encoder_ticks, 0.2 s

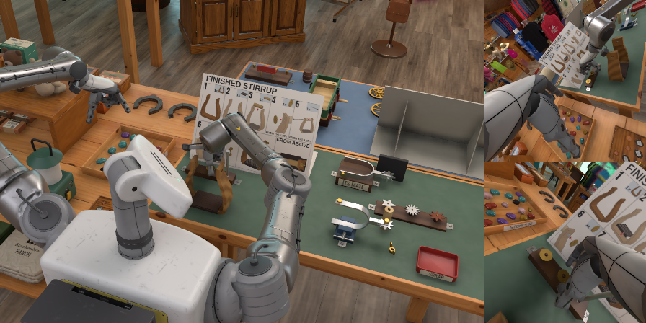R joints 78 11 -61 50 -129 60 -144, 750 141 37, -1 0 -100, 94 34 0, 24, tips 15 23 122, 17 79 123, 7 47 81, -11 44 71. L joints 117 92 -116 105 121 -44 -15, 626 423 253, 1 0 -100, -80 61 0, 74, tips 9 10 133, 16 -112 134, 7 -47 80, -11 -43 71. Torso joints 726. Base. Camera -523 -393 1183, 74 24 -63, 34 -94 3
2937,2178,1350,2619,585,2726,414,24,15,23,122,17,79,123,7,47,81,-11,44,71,3376,3094,729,3241,3420,1552,1878,74,9,10,133,16,-112,134,7,-47,80,-11,-43,71,726,0,0,2048

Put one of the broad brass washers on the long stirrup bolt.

2934,2178,1348,2619,583,2722,416,24,15,22,122,17,79,123,7,47,81,-11,44,71,3376,3094,729,3241,3420,1552,1877,74,9,10,133,16,-113,134,7,-47,80,-11,-44,72,726,0,0,2048
